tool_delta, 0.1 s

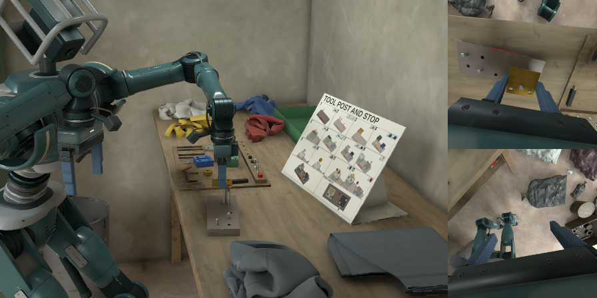R -290 460 1147, 0 100 0, -25 0 -97, 110. L -3 627 1555, 0 100 0, -3 0 100, 57. Base. Camera 1519, 0 32 95, 100 0 0

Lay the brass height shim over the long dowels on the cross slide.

R500500500 L500500504500500500490 B500500500
